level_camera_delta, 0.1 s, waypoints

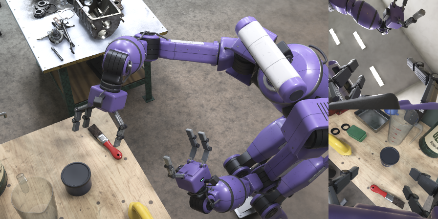R -211 1184 905, -26 83 -48, -85 3 52, 128. L 48 1200 894, -31 -90 32, -66 -5 -75, 128. Camera 1335, 0 76 65, 100 0 0

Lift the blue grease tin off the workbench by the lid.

R458521457505503498500 L499502502501501500500
